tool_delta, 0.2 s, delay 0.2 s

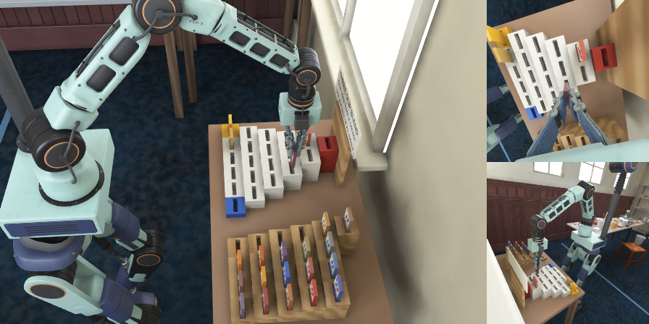R 140 1005 865, 0 100 1, 100 0 6, 8. Base. Camera 1153, 0 78 63, 100 0 0

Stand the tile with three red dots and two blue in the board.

R500500508500500500492 B500500500
